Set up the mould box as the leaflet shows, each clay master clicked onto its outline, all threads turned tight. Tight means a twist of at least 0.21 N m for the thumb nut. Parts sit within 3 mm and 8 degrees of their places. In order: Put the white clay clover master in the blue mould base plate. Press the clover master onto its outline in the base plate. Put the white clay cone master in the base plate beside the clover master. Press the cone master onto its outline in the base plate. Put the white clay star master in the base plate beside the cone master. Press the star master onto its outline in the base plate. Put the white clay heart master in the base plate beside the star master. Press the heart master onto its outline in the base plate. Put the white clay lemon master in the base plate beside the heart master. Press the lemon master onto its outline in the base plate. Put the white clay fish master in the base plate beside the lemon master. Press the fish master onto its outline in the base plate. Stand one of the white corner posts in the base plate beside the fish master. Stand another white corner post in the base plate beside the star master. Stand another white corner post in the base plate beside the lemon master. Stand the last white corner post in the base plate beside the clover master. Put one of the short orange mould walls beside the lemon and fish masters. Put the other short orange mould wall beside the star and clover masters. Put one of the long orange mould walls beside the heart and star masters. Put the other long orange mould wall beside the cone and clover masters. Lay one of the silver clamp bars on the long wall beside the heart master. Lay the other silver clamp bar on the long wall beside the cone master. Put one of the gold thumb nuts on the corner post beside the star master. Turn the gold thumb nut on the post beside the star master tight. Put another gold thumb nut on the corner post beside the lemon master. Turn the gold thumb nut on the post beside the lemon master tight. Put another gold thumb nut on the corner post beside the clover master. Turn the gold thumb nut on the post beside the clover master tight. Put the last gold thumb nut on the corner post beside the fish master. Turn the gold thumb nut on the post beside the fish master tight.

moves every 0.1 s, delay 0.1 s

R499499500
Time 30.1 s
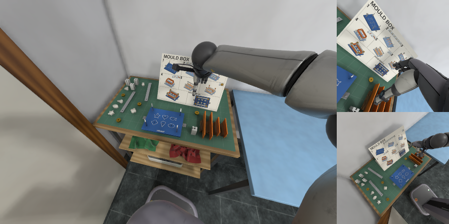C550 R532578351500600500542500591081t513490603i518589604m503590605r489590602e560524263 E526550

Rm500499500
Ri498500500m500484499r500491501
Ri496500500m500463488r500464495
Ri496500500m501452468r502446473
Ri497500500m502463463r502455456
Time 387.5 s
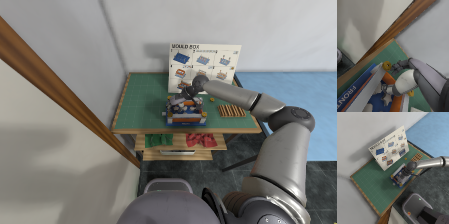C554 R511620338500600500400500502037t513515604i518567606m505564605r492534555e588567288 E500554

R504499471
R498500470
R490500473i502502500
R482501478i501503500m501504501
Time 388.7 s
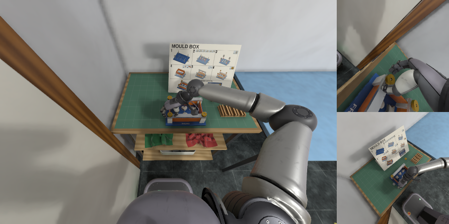C554 R503620332500600500400500501037t513515604i520563605m506566605r492534555e585566291 E500554

hold
hold
R499500500
hold
hold
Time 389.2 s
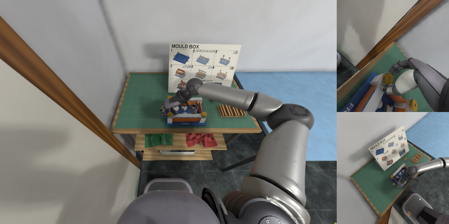C554 R502620333500600500400500501036t513515604i520563605m505564605r492534555e584566291 E500554

hold
R499499499500495500500
R499499499500489500500
R499499499500484500500
R499499500500483500500t500504500i500497500m500496500
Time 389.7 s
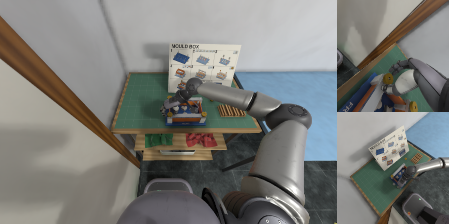C554 R502620333500600500400500495036t513515604i520563605m505564605r492534555e584567292 E500554

R499500500500487500500t500505500i500496500
Rm500496500
Rt500504500i500496500m500495500
Rt500504500
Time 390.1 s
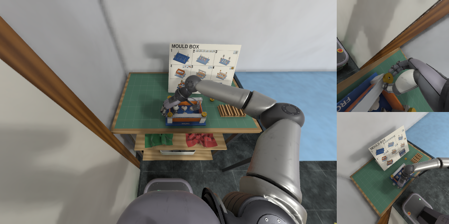C554 R502620333500600500402500481027t513520604i520559605m505559605r492534555e581568293 E500554

Rt500504500i500497500m500496500
Rt500499500i500497500m500495500
Ri500496500
Rt500502499i500501500m500500499
Rt501518496i499496499m500495498r500500499
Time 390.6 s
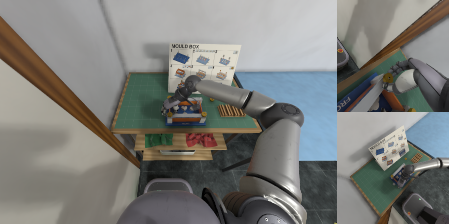C554 R502620333500600500402500481023t513519605i520556605m505555606r492534555e581568293 E500554

Rt503531489i498489497m500489495r500500497
Rt504537483i498483494m499483492
hold
Rt503535483i497482493m500481491r500500498
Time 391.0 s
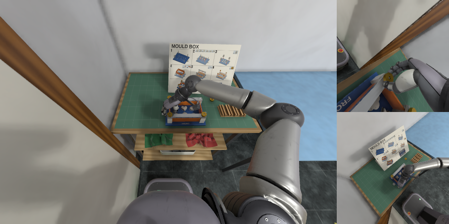C554 R502620333500600500402500481018t514524604i520555605m504555605r492534553e581568293 E500554

R498500499r500500498
Rr500500498
R499501499500502500500r500500498
R499501499500511500500
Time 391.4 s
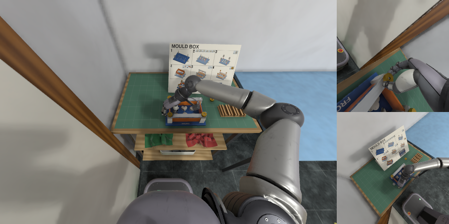C554 R502620333500600500402500481019t513523605i520554605m510555605r492534550e581568293 E500554

R499501500500522500500t505536482i498484494r500501498e510496492
R499501500500537500500
R499501500500549500500
R499500500500555500500
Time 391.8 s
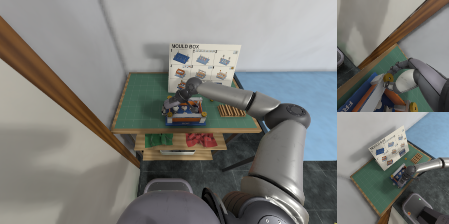C554 R502620333501600500400501506018t512523604i521553605m510555605r492535548e585564290 E500554

R499501500500555501500t507536482i497486495m494480491r500501499
R499501499500553501500
R499501499500554501500
R499501500501557501500
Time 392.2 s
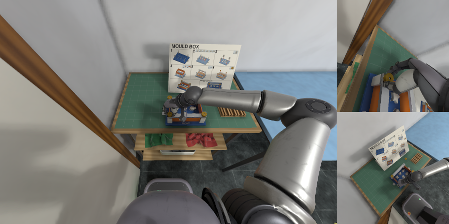C554 R502620333501600499416501555018t513524604i521554605m507555605r492536548e586556288 E500554

R499501500501562501500e477495516
R499500500502567501500t506535482i497484494m498481491
R499500500502570501500
R500500501502572500500e450498528
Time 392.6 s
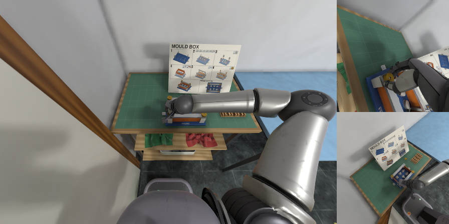C554 R502621332500600498474502597017t515525604i520554605m503555605r492536547e577552294 E500554

R500500501502572499500t502534483m503484492
R500500500501572499500e446504524
R500499499501564499500t498533483m503485493
R500500499501552499500
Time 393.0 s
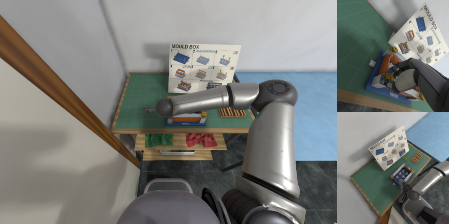C554 R502621333500600499549501587016t517525604i520553605m504554605r492536547e560553301 E500554

R500500499501536499500m500481491
R501500498500523499500e482496503
R502500498500512500500
hold
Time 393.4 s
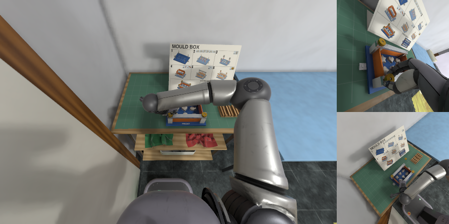C554 R502621333500600500579500562017t511525604i520552605m505556605r492536547e553553302 E500554

hold
hold
R502500498500502500500
R502500498500506500500t507534484i497487495m498479490
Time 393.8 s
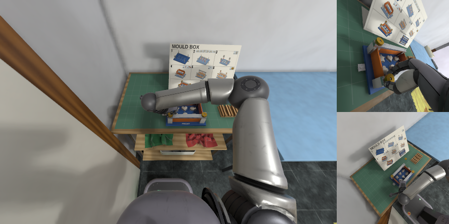C554 R502621333500600501581499559017t511525604i520552605m506557605r492536547e553552302 E500554

R502500497499512500500e492496500
R502500497499515500500e488491499
R502499498500516500500t506534483i498485494m505484492
R502499498500513500500
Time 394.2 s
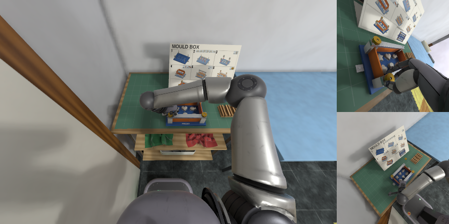C554 R502621333500600500588500548015t511525604i521553605m499553604r492536547e549551302 E500554

Re493494499
hold
R501500499500502500500m503482491
hold
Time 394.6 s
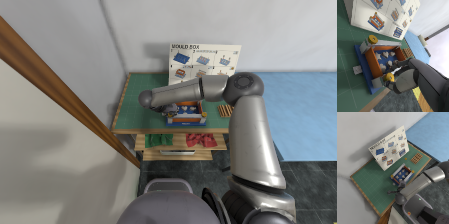C554 R502621332501600500591499542015t511526604i523552605m501554605r492536547e547549302 E500554

hold
Ri495485493
hold
Rt506526489i496488495m505485493
Rt502509497i498496499m502495498
Rt500499500i500501500m499500500
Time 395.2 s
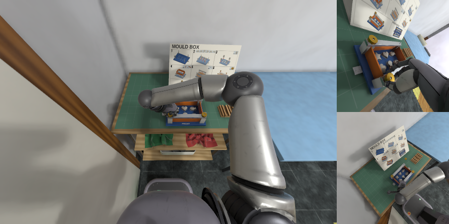C554 R502621333501600500591499541015t511525604i523552604m501554605r492536547e547549302 E500554

R501499499t500498500i500502500m498501500
Rt500498500i500503500m498503500
Rt500497500i501504500m499504500
Rt501489500i500511500m501511500r500499503
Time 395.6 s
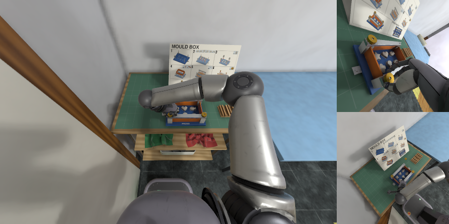C554 R502621332501600500591499541022t511522604i523556605m499556605r492536547e547549302 E500554

Rt501489500i498512500m503508500r500498505
Rt502493500i497507500m505506500r500498506
Rr500499505
Rm504501500
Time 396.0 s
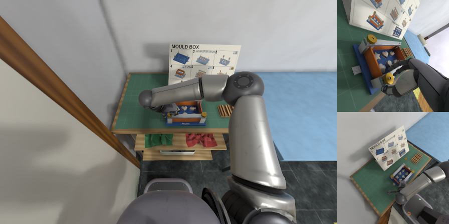C554 R502621332501600500591499541041t512512604i521566605m502565605r492534553e547549302 E500554

Rr500500502
R500497500
R502488501
R506478503500498500500i499501500m500501500e508484493
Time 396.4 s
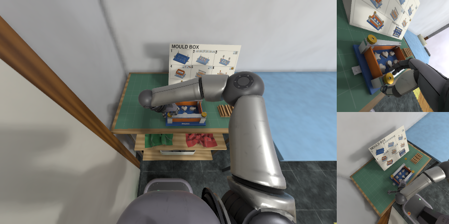C554 R502621333500600500591500541041t513512604i521566605m505566605r492534555e547549302 E500554

R522477513500493500500
R540481523500487500500
R555489532500483500500
R563494536500481500500e555496481
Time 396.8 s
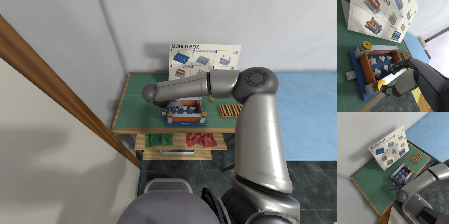C554 R510614337500600500587500549042t513512604i520567605m505566605r492534555e557543299 E500554

R565497538500480500500e555503480
R565498538500480500500e552507479
R565499538500480500500e549510478
R565499538500480500500e544512478
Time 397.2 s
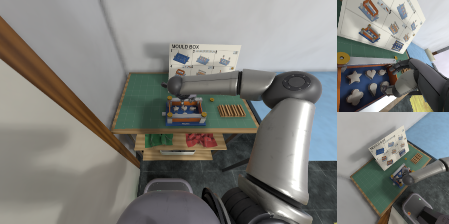C554 R527613348500600500577500564042t513512604i520567605m505566605r492534555e569544294 E500554

R565499538501480499500
R565499538501479499500
R565502538501479499500
R564506538501480500500
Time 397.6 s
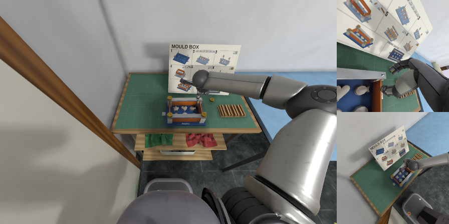C554 R550614362500600499559501581042t513512604i520567605m505566605r492534555e584549286 E500554

R558519534501482500500
R550531529501485499500e510526500
R536540520501489499500
R522541513501493499500
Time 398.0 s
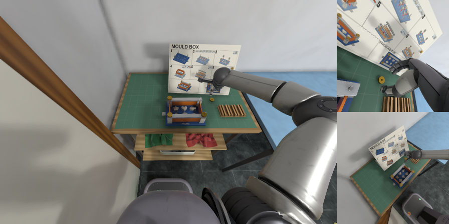C554 R568620373500600500542501591042t513512604i520567605m505566605r492534555e588555285 E500554

R511533506
R504523502
R500513500
R499507499
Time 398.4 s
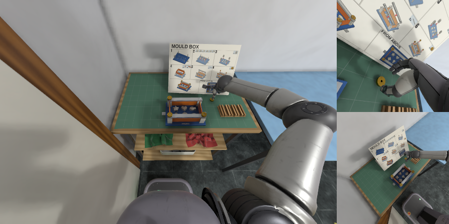C554 R572630376500600500538500592042t513512604i520567605m505566605r492534555e588559287 E500554

hold
R499502499
hold
hold
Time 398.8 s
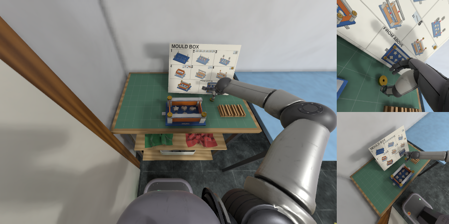C554 R572632376500600500538500592042t513512604i520567605m505566605r492534555e587560287 E500554

hold
hold
R499504499499494500500
R499510498499488500500t500504500i500497500m500496500
R500515498499488500500t500505500i500496500
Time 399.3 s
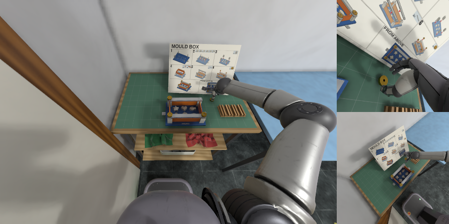C554 R572632376500600500537500593042t513512604i520567605m505566605r492534555e587560287 E500554

R500517499500492500500m500496500
R500513499t500504500i500496500m500496500
Rt500503500i500496500m500496500
Rt500503500m500496500
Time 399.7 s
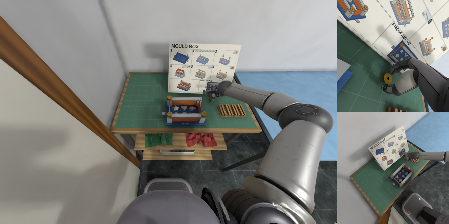C554 R572638375500600499527501596032t513517604i520562605m505561605r492534555e588563287 E500554

Rt500503500i500497500m500496500
Rt500503500i500497500m500496500
Rt500503500m500496500
Rt500503500i500497500m500496500
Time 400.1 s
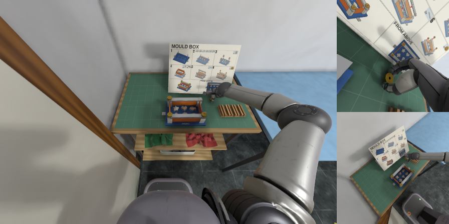C554 R572638375500600499527501596025t513520604i520558605m505557605r492534555e588563287 E500554

Rt500499500i500497500m500501500
R499498500
R499489500i500497501
R499477499t500504499i500501500m500498499
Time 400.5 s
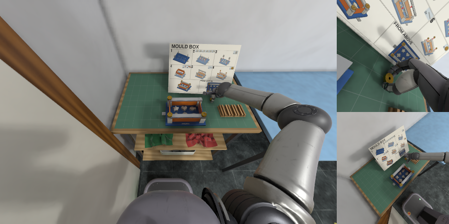C554 R572638375500600499527501596024t513519604i520556605m505557605r492534555e588563287 E500554

R498460498500499500500t500508499i500499500m500495499r500500498e507487491
R494448496500496500500i500499499e509483487
R483443492500490500500t500506499r500500497e510482485
R470448486500482500500t500501501i500496500m500497501r500500502
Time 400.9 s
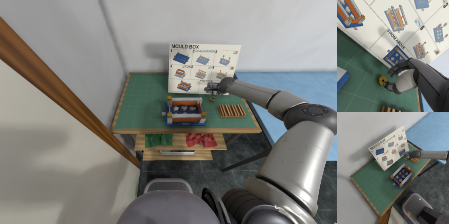C554 R572629375500600499526501596017t513525604i520555605m505553604r492534554e589559285 E500554

R457462480500474500500t500501501m500497501
R449477476500469500500m500497501
R448489476500468500500t500503500i500496500m500495500
R453497478500471500500t500504500i500496500m500495500
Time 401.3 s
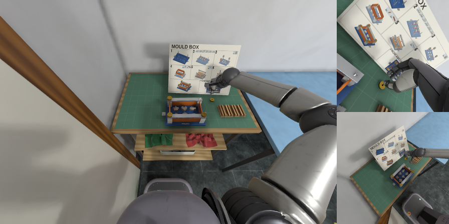C554 R559615369500600500499500600011t513527604i520551605m505550605r492534556e593554280 E500554

R465502483500478500500t500504500i500496500m500495500
R477504489500486500500t500504500i500496500m500495500
R486504493500492500500t500504500i500496500m500496500
R491503496t500504500i500495500
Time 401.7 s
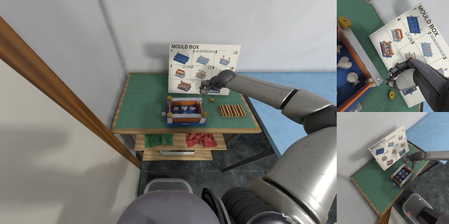C554 R548615364500600500476500597001t513531604i520547605m505544605r492534556e593554280 E500554

Rt500504500i500496500
R497501499500499500500t500502500i500498500
R498500499t500505498i499498499m500497498r500500499
Rt500509496i499496498m500495497r500500497
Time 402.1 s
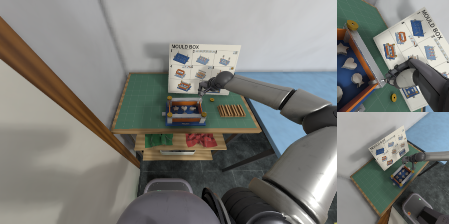C554 R547616363500600500473500596000t513534605i520543606m505542606r492534556e593554280 E500554

Rt501511496i499494498m499494497
Rt500503499i500498499m500498499
Rr500500498
Rr500500498
Rr500501498
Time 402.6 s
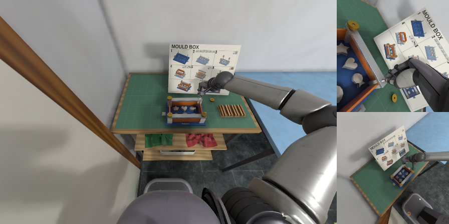C554 R547616363500600500473500596000t513535604i520542605m506541605r492534551e593554280 E500554

hold
R501499500t500503499i499499500
R510499504500499500500t500497500i500505501m500505501r500500501
R523499510500498500500t500485501i502515501m500516501r500499503e505509497
R539500518500497500500t499478501i501520501m501523501r500499504e505513498
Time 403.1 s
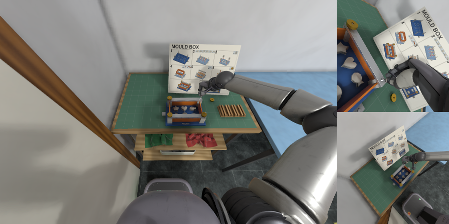C554 R548616364500600500472500596000t513534604i520545605m506543605r492534551e593555280 E500554

R552502524500497500500t500480501i500519500m500521500r500500504e504516500
R557512525500497500500i499512499r500500502
R554523524501497500500t500495499m499505499
R541533518
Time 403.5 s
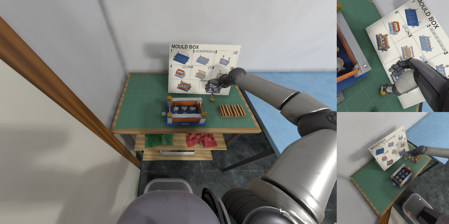C554 R563618371500600499469501595040t513513605i520565605m506566606r492534555e594559280 E500554

R526537511501498500500
R513531505
R505523501
R501513500
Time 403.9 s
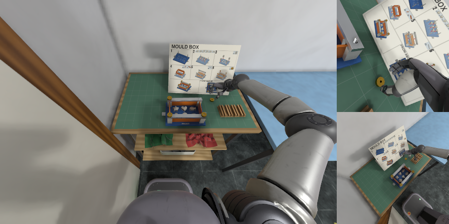C554 R572630375499600500467500594041t513513604i520566605m505567605r492534555e593566283 E500554

R500508499
hold
R499502499
hold
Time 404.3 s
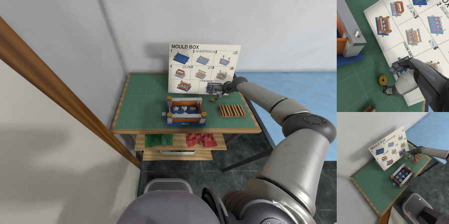C554 R572632375500600500467500594041t513513604i520566605m505567605r492534555e592567283 E500554

hold
hold
hold
R499506499
R499513499t500505500i500496500m500496500
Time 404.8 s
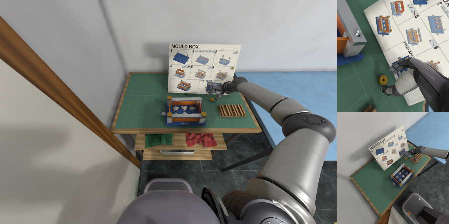C554 R572633375500600500467500594041t513513604i520566605m505567605r492534555e592567283 E500554

R499517499500501499500i500495500m500495500
R499516499t500505500
R499510499t500504500i500495500m500495500
R499505499t500503500i500495500m500496500
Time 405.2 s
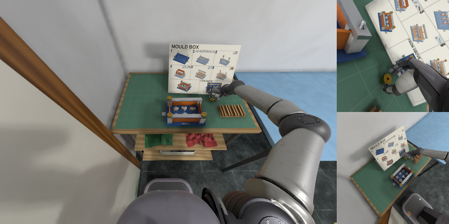C554 R572638375500600500468500595031t513518604i520561605m505561605r492534555e592569284 E500554

Rt500503500m500495500
Rt500503500i500495500m500495500
Rt500504500i500496500m500496500
Ri500495500m500495500
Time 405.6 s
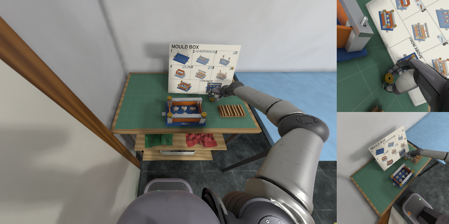C554 R572638375500600500468500595023t513520604i520556605m505556605r492534555e592569284 E500554

Rt499500500i500499500m500499500
Rt500504499i499499499m500498499
R499498499t501509498i499497499m500497498r500500498
R499487499t501513497i499496499m500495498
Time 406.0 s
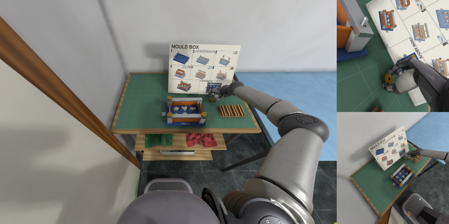C554 R572638375500600500468500595022t513520604i520555605m505555605r492534555e592569284 E500554

R499473499t501511497i499495499r500500497e504492496
R499454499t501511497m500494498e506485492
R500439499i499494498r500500498e506480491
R499428499t500510498r500500498e504476492
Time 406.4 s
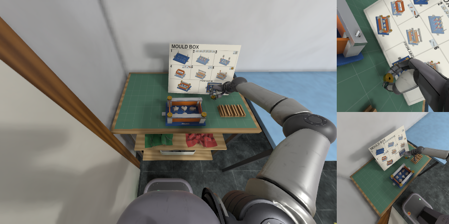C554 R572627375500600500468500595020t513522604i520555605m505555605r492534552e593565282 E500554

R498424499r500500498
R491425496
R481430491500501500500t500511497i500495499r500500498
R464445483499502500500
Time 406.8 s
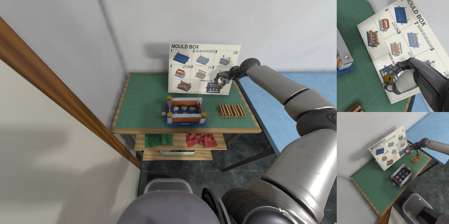C554 R570604374500600500468500595020t513521604i520554605m506555605r492534550e593556280 E500554

R450462477500503500500e501479490
R444479475500503500500r500501498
R447490476500503500500
R457496480
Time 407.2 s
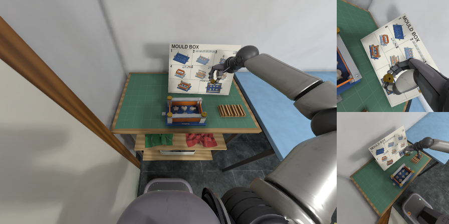C554 R555595367501600500471500596020t513522604i521554605m506555605r492535548e593550277 E500554

R468498485
R480499491500501500500t501511497r500501499
hold
R495500498
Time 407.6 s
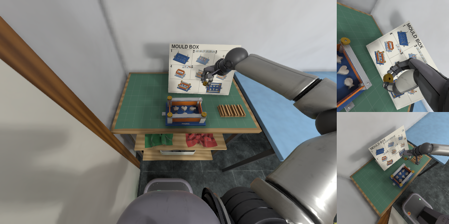C554 R547595364501600500473500596020t513522604i521554605m506555605r492536547e593548277 E500554

hold
hold
R499499499
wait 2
R499501499
R499507499e501511500
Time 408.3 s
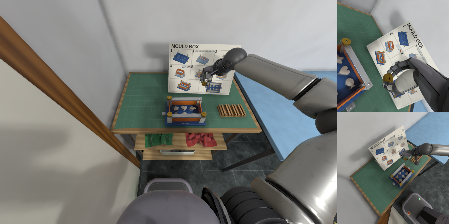C554 R547595364500600500473500596020t513522604i521554605m506555605r492536546e592548277 E500554

R499517499e501520500
R499526499e501528500
R499532500e501530500
R499531500e500529500
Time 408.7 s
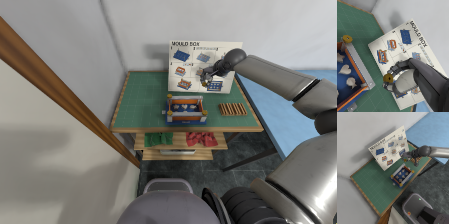C554 R547595364500600500473500596020t513522604i521554605m506555605r492536546e593548277 E500554

R499530499e500529500
R499527499e500529500
R499522499e500528499
hold
